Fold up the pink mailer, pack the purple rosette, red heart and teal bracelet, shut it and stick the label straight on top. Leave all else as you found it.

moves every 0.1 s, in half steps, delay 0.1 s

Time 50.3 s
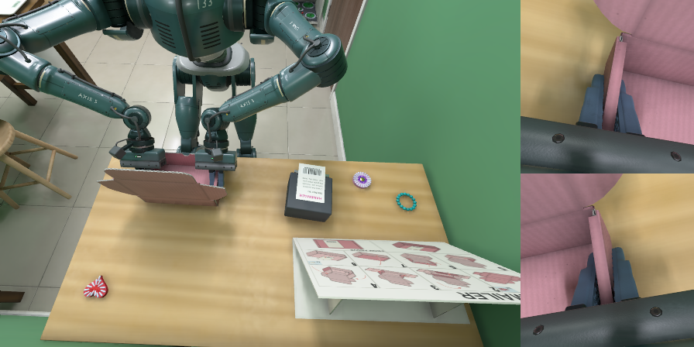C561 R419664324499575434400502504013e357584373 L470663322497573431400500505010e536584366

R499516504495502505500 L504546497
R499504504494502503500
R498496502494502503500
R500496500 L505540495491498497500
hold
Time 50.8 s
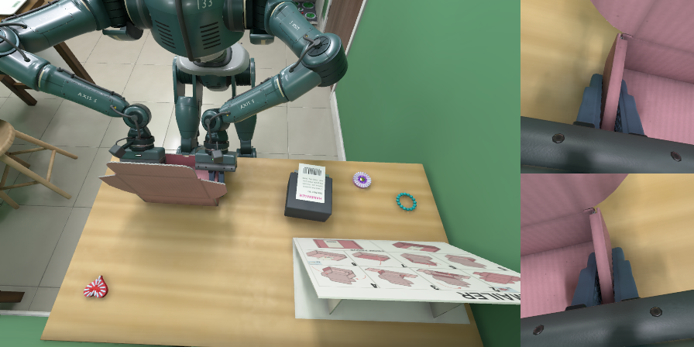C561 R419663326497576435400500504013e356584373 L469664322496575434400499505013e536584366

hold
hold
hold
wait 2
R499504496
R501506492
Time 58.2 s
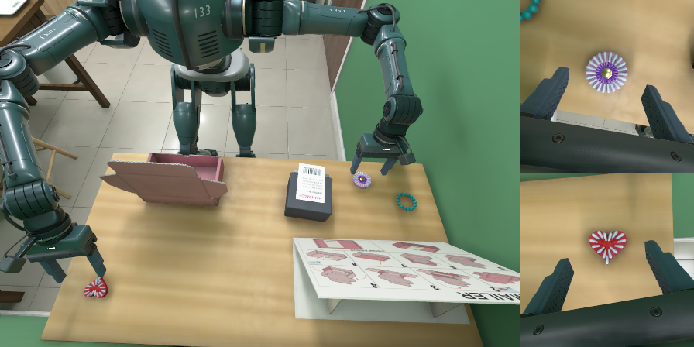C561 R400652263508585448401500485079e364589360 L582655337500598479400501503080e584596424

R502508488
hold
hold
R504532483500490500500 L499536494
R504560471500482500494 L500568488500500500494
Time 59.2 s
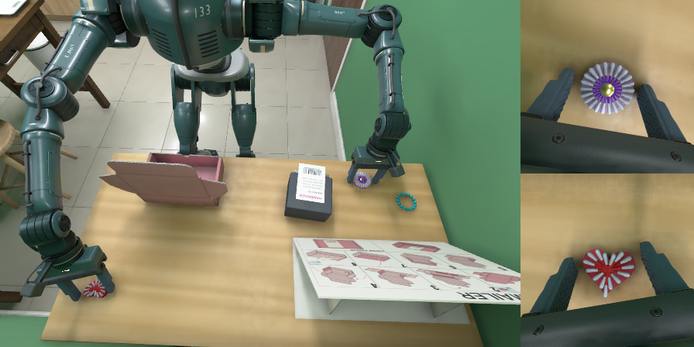C561 R402666256512585449403500477069e378604356 L582667336500598480400500502070e584595420

hold
R502500500500500500494 L500502500500500500494
hold
R502500500500500500494 L502502500500500500494
hold
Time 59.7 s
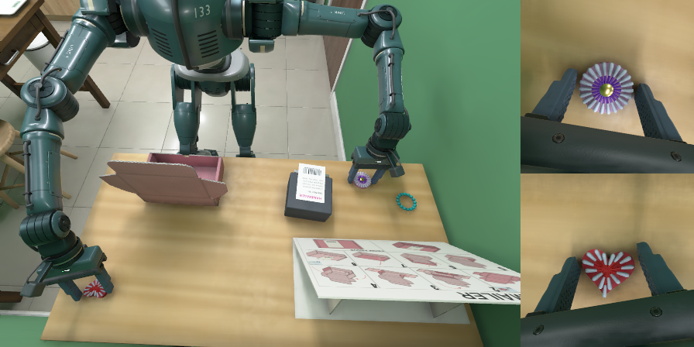C561 R401666256512585448403500477059e378604356 L581667336499598480400500502061e584595420

R500500500500500500494 L502502500500500500494
hold
R500500500500500500494 L500502500500500498494
hold
hold
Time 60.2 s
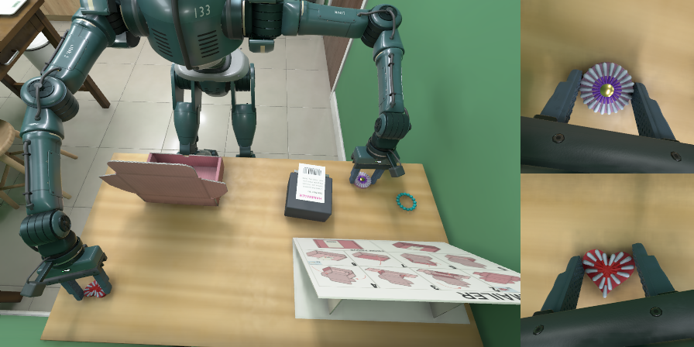C561 R402666256512585448403500477054e378604356 L581667336500598479400501503055e584595420

hold
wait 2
R500478500 L500480500
R500450500e486462500 L500452500
R498420500 L500418500
R498402502 L498400500500500502500
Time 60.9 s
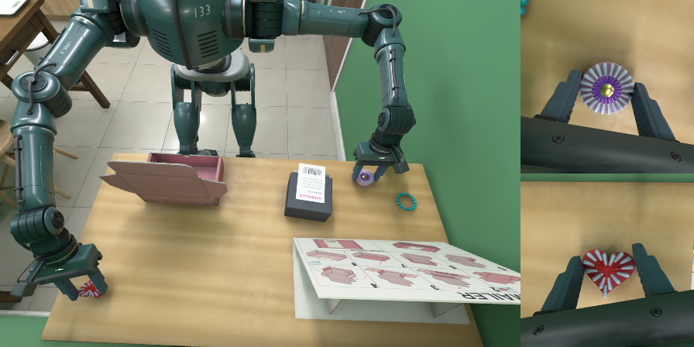C561 R402659256512585448403500477054e377600356 L581660336500598479400501502055e584595421

R496402515500502500500 L482402499
R493416533502504500500 L463418497
R485448559504506499500e428440533 L434450494
R480474584504508499500 L409478489
R475492605506510499500 L389496488
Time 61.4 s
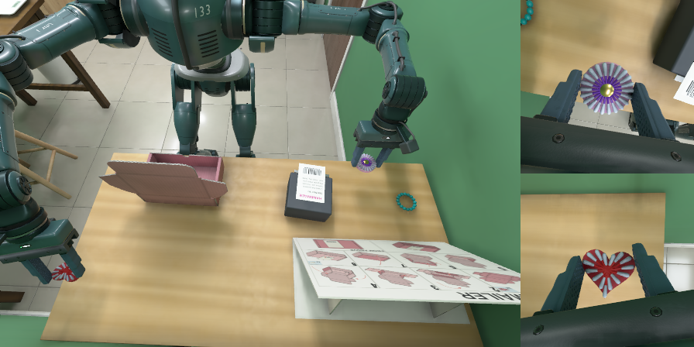C561 R399638266510585449402500480054e364584360 L571639335500598479400500502055e584594421

R473500617506512499500 L377504488500502500500
R472504624506512501500e421468565 L375506489e488470447
R472504624506512501500e431474565 L375506489e483464438
R472502624508512499500e435484566 L373506489e473464429
R472504624508512499500e440494570 L373508489e465464418
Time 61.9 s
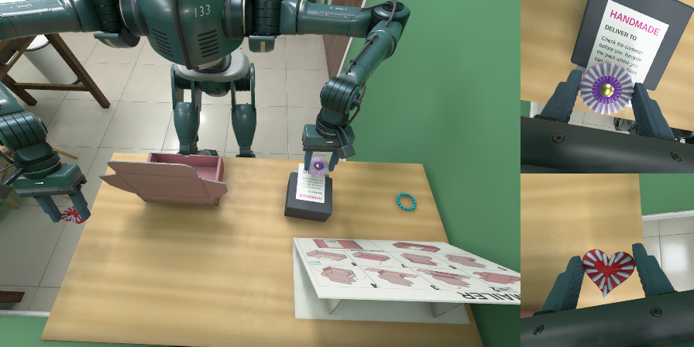C561 R392637298504587451400500491054e341574377 L537640332500598479400501503055e581587407

R473504631508514501500e440502574 L373506489e457466416
R474506637508514501500e445510577 L373506489e448466413
R493512616506512501500e463510552 L375506489498502502500e434472413
R515520583506510501500e489504518 L375506489e426476414
R517516544 L375508487e414480416
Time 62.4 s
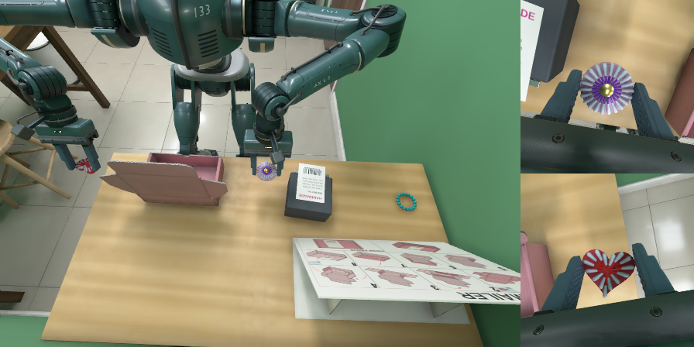C561 R387638332499590456400500503054e326575396 L502642329500598479400500504055e567577383

R506508513502502500500 L373506487e405484419
L373506489e400488428
L375506489e393494437
L375506489500502500500e389500446
L381506490e392504458
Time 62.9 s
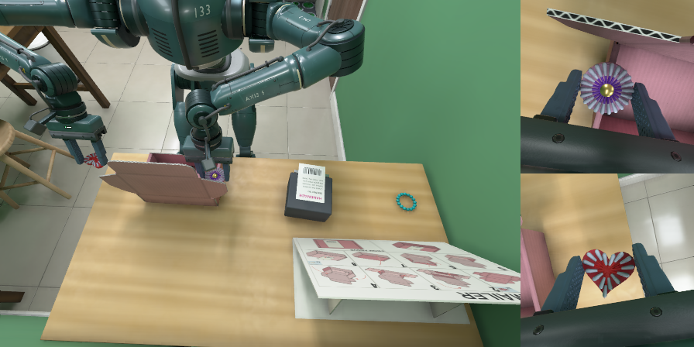C561 R389640335498590457400500505054e326575396 L467644326499598480400500504055e540573362

L422504496
L473500498
L500498498
hold
R500500500 L500504500
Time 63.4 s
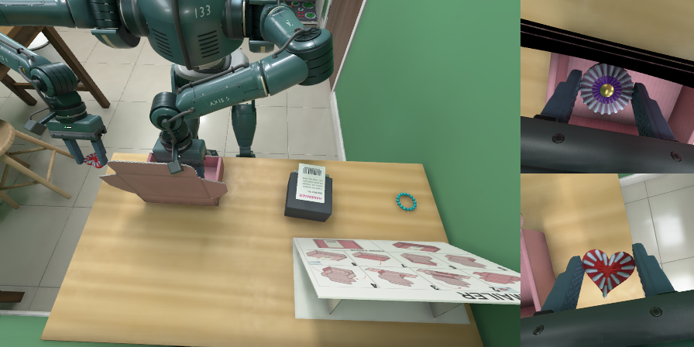C561 R389640335498590457400500505054e326575396 L454645325499598479400500505055e525574356

L502530498
L503564495
L503580495
L502578498e493534491
L502562500498500500500
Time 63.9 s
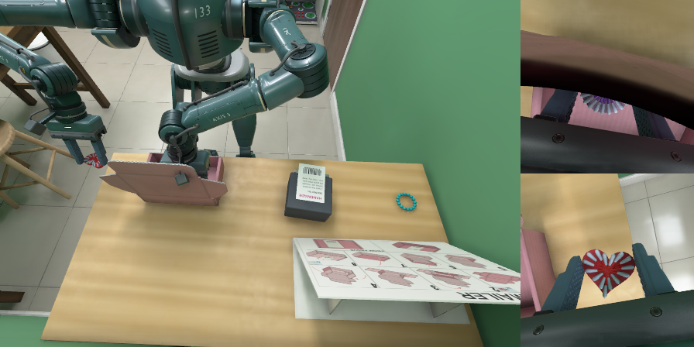C561 R389640335498590457400500505054e326575396 L454658324499598480400500505055e524580354

L500540500
L500520500
L500508500500500500511
L500502500
hold
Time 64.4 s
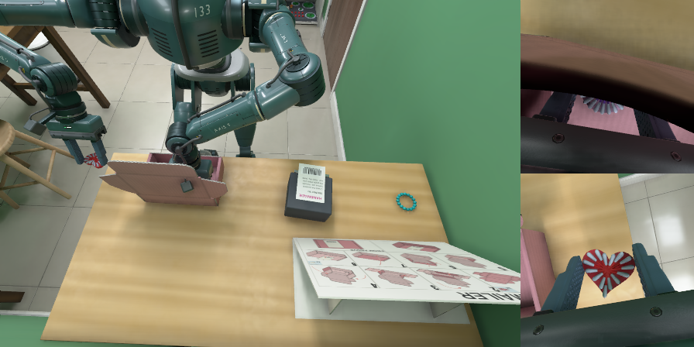C561 R389640335498590457400500505054e326575396 L454666324499598479400500505060e523585353

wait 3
L500498500
L500474500
L500442500
L500414500
R506500499 L504400501500500500519e517446516
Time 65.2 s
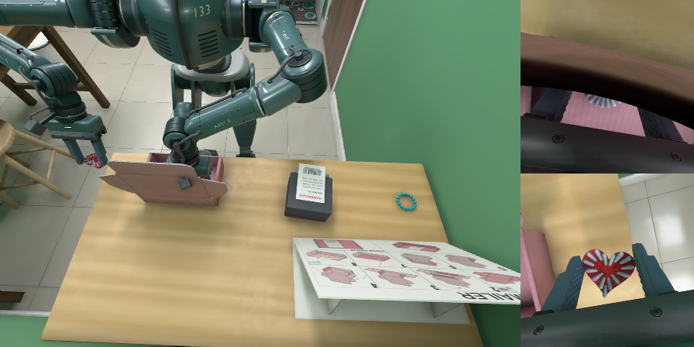C561 R389640335498590457400500505054e326575396 L454660324499598479400500505066e524582354

R543502491 L529414502e534452521
R586504481 L559442503e557470526
R609506473 L591472502e582488534
R611506473 L612490503e598500546
R612504475 L622500504502498500500e601506555
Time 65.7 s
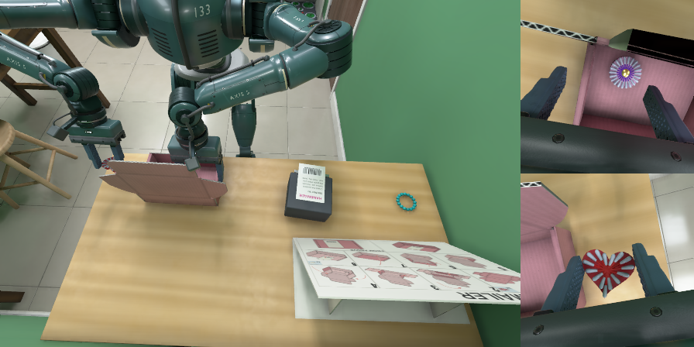C561 R404641331498591458400500505054e338570382 L467641325499598479400500505085e537572361

R610504475 L624500505
R594514480 L624500505
R572526483 L624500505
R545546489e550520470 L624500505e577522579
R525564494e535528477 L624500505e567522581
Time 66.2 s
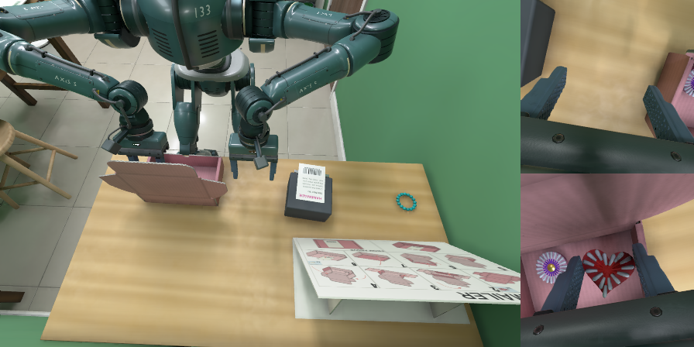C561 R431645326498591458400500505054e363570365 L500641326499598479400500504085e563577379

R510574499e521538481 L622500506e556526578
R500574500e514542484 L622500504e546528576
R498558500 L624500503e540528575
R500534500 L622498506e530530566
R500516500 L622498506e523526559
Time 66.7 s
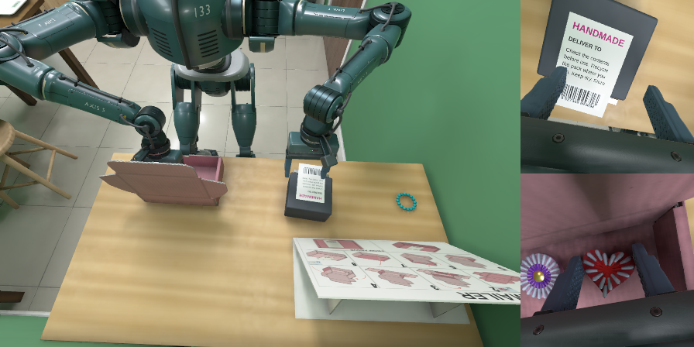C561 R434663325498591458400500505054e369579360 L535641327499598479400500504085e578584400

R498508500500500500511 L624500505
L622500506500498500500
L622500506
L624500505
R500496500 L622498504
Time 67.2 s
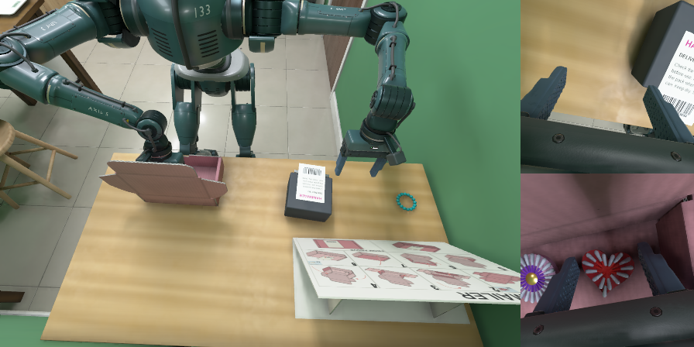C561 R434665325498591458400500505065e369581359 L568641329498598479400499503085e583591414

R500466500 L622498504
R500432500 L624498503
R498406500e485444520 L624500505
R493398505502500500500 L618500502e491484467
R466418517508498497500 L575498501
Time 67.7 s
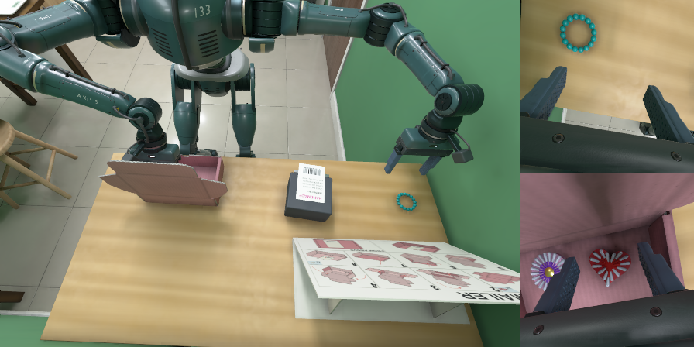C561 R434652325498591458400500505065e367574362 L603640330498598479400499503085e583591414

R434448532513498492500 L526496498
R412470544519498489500
R402480549520496487500
R399486552520496487500 L500500500500498498500
R403488551521496489500
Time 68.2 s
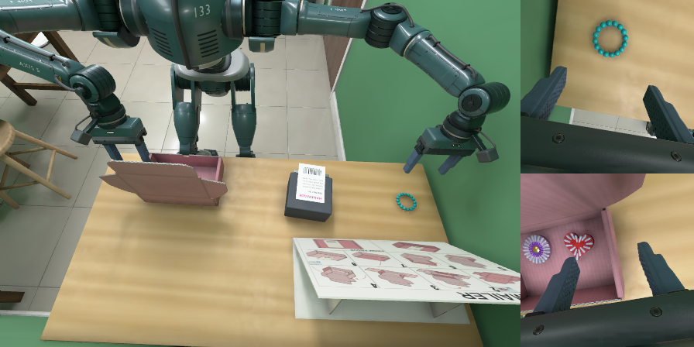C561 R416637334507595469400508502065e343570377 L612640330499598479400499503085e582589410

R436492534515498492500e445516563
R477498512 L500500498
hold
R500502498500500502500
L499504496
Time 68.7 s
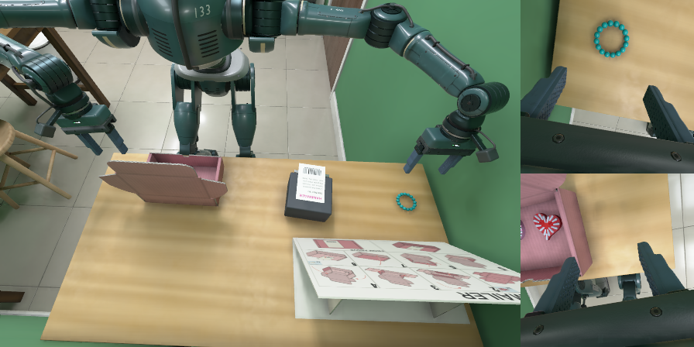C561 R402635341513597479401514502065e330574390 L612640330500598479400500502085e582589411

R500500500 L499530478
L497558456
L496572446
L496572450
L499570468
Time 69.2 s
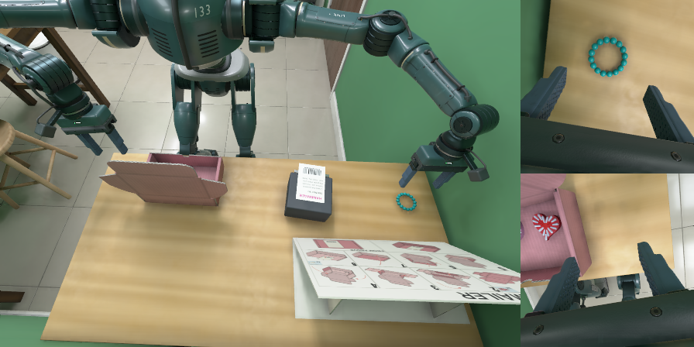C561 R402635341513597479401513502065e330574390 L612651322499598479400500502085e579590401

L500566484500500500494
L501552496
L500534500500502498494e497506492
L500516500
L500506500498500500500
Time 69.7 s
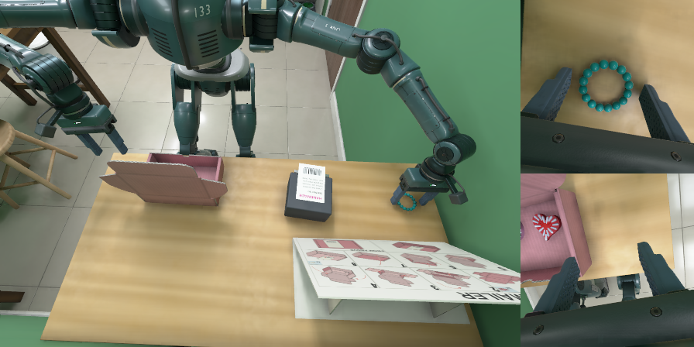C561 R402635341513597479401513502065e330573390 L611666318500598480400500503075e576595393

hold
hold
L500500500502500500494
hold
L500502500500500500494
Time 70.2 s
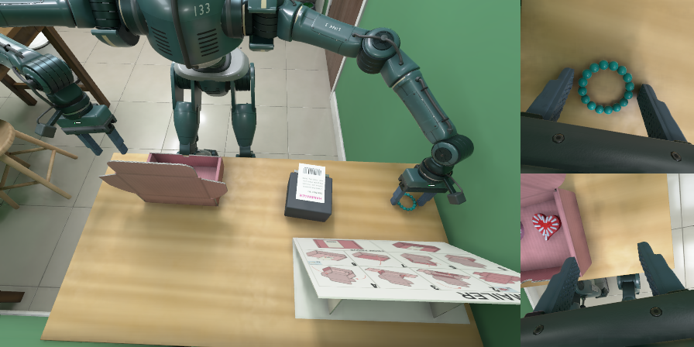C561 R402635341513597479401513502065e330573390 L611667318499598479400500503069e575595392

hold
L502502500500500500494
hold
L500502500500500500494
hold
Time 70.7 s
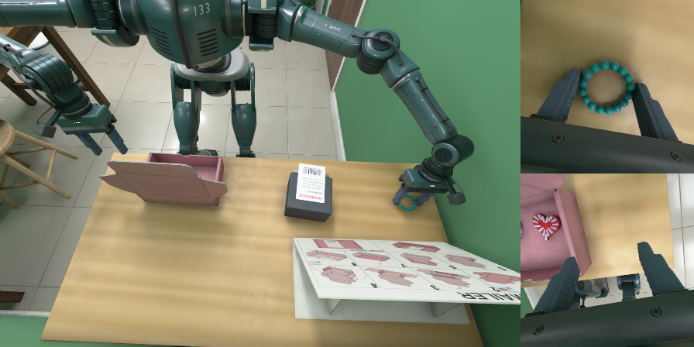C561 R402635341513597479401513502065e330573390 L611667318499598479400500503058e575595392

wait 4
L500478500
L500452500
L500418500
L496400501
L482402501
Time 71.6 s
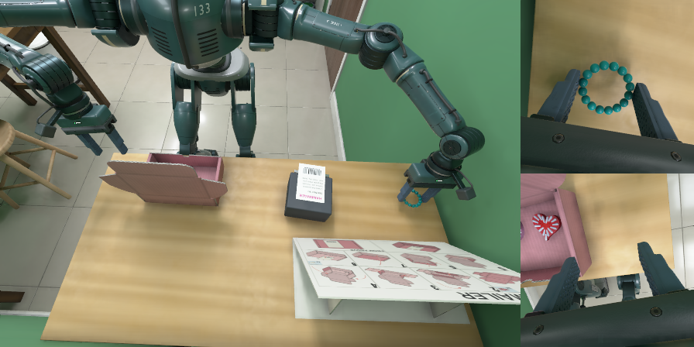C561 R402635341513597479401513502065e330573390 L612657318499598479400500503058e577592395

L466418505e508468529
L436450508
L409476512
L389494513
L376502513
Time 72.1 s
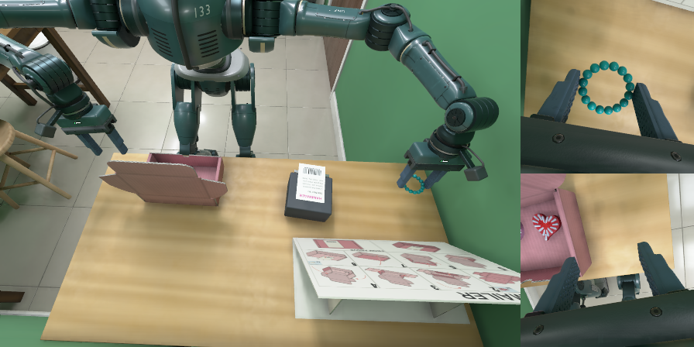C561 R402635341513597479401513502065e330573390 L598639319500598479400501503058e580586404

L375506513
L375506513
L373506515500502502500e497490496
L373506515e494484485
L373506513e492488477
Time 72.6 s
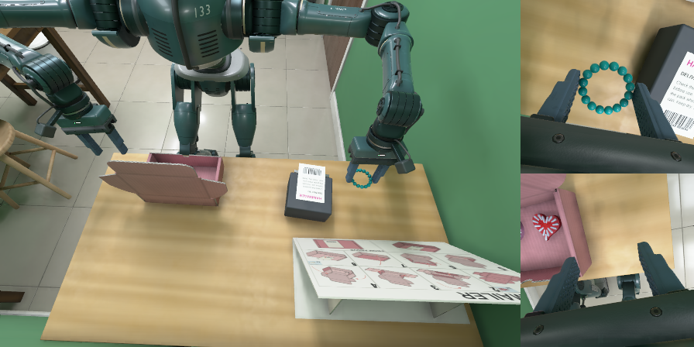C561 R402635341513597479401513502065e330574390 L564640323500598479400501503058e581587408

L373508513e486488462
L375506515e481476456
L375504515
L375504513
L373506513
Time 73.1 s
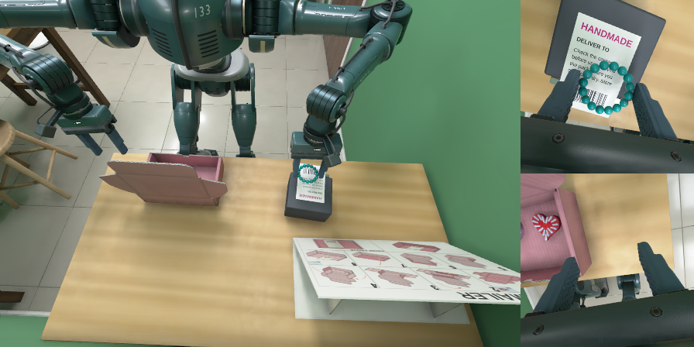C561 R402635341513597479401513502065e330573390 L530641328500598479400501503058e577582398

L375506515
L377504515e438470424
L377504515e428468424
L375504513500502500500e416474424
L375506513e410480429
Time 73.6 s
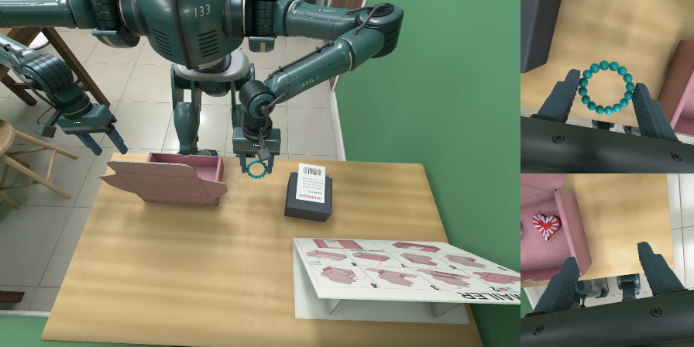C561 R402635341513597479401513502065e330573390 L496642332500598479400500503058e561574377

L375506515e401484434
L377504515e396488443
L377504515e394494451
L375504515e387500459
L385504513e395498471
